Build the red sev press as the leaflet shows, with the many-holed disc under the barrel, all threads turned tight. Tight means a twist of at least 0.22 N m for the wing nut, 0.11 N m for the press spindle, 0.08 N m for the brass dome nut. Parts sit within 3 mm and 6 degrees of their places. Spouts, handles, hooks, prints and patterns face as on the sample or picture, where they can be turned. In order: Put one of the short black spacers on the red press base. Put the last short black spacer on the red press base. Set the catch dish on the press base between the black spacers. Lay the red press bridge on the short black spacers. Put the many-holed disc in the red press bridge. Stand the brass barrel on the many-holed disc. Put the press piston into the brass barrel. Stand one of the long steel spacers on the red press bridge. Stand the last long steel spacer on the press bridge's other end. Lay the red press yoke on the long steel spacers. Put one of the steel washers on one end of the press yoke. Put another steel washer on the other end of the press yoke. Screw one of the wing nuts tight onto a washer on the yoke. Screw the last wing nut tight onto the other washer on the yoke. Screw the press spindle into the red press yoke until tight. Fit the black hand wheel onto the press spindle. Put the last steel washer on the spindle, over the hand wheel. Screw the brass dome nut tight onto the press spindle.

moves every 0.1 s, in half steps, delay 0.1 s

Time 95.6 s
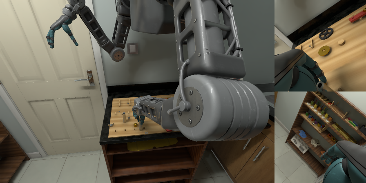C530 R401535425500600499406500465096t515488623i521606624m504606625r487607622e460558474 L501635385501600500527500404013t515467624i524438625m506439625r490460566e527536291

Lt501484495i499508498m500508497
Lt501486496r500500497
Li499508497r500500497
L500498500t501487495m499508497
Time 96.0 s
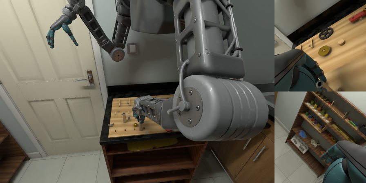C530 R401535425500600499406500465096t515488623i521606624m504606625r487607622e460558474 L501635385501600500527500404009t516464624i524439625m507440625r490459562e527536291

L500490500r500500497
L501476501
L507452505t501486495m500507497r500499497
L516430509
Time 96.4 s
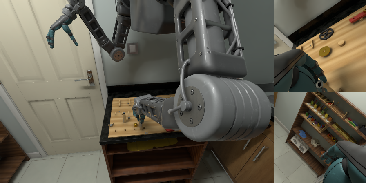C530 R401535425500600499406500465096t515488623i521606624m504606625r487607622e460558474 L501632386501600500527499404008t516464624i524440625m506441625r490459559e529534290

L538428525
L557436540r500499498
L574444552
L579446552501500501500
